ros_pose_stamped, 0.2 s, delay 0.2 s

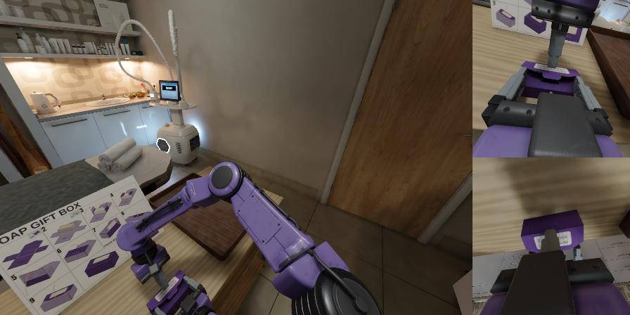R 480 -132 67, -33 -3 -94, 9 -100 0, 0. L 423 -138 66, 95 8 -31, 9 -100 0, 94. Base. Camera 108 -68 710, 57 -66 -49, -76 -65 0
right_pose: {position: {x: 0.4800, y: -0.1325, z: 0.0669}, orientation: {x: 0.985, y: 0.042, z: -0.170, w: 0.010}}
right_gripper: {position: 0.0000}
left_pose: {position: {x: 0.4231, y: -0.1377, z: 0.0657}, orientation: {x: -0.809, y: -0.036, z: -0.586, w: 0.026}}
left_gripper: {position: 0.0937}
base: {forward: 0.0000, left: 0.0000, turn_left: 0.000}

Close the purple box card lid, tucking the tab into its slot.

right_pose: {position: {x: 0.4813, y: -0.1331, z: 0.0610}, orientation: {x: 0.992, y: 0.042, z: -0.118, w: 0.004}}
left_pose: {position: {x: 0.4243, y: -0.1371, z: 0.0614}, orientation: {x: -0.813, y: -0.036, z: -0.580, w: 0.027}}
